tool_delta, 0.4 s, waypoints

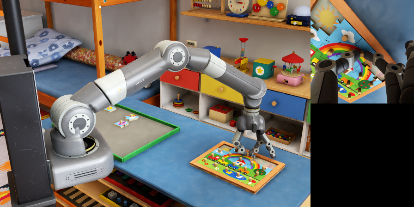R 377 808 1378, 0 100 0, 100 0 4, 6, tips 0 -17 175, 30 100 174, 0 12 177, -30 98 176. Base. Camera 845, -1 39 92, 100 2 0

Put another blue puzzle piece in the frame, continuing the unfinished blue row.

R501500499500500500513t500492500i500503498m500508500r500504498
